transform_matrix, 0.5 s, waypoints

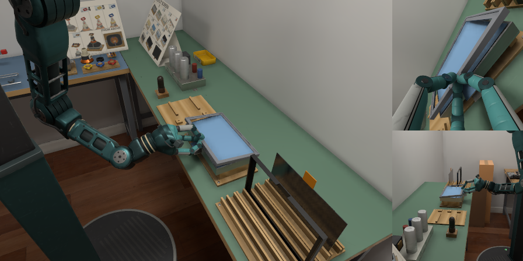R 334 -187 81, 87 -35 -35, -33 14 -94, 0, tips 0 -10 151, 5 3 151, -5 3 151. Base. Camera -116 -620 643, 54 54 -64, 70 -71 -1
matrix: -0.379 -0.328 0.865 0.334 -0.925 0.135 -0.354 -0.187 -0.001 -0.935 -0.355 0.081; gripper: 0.000; thumb: 0.000 -0.010 0.151; index: 0.005 0.003 0.151; middle: -0.005 0.003 0.151
base: 0.000 0.000 0.000

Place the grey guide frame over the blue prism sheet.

matrix: -0.380 -0.415 0.827 0.333 -0.925 0.173 -0.339 -0.187 -0.002 -0.893 -0.450 0.080; gripper: 0.027; thumb: 0.000 0.013 0.136; index: -0.023 -0.013 0.126; middle: 0.023 -0.013 0.125
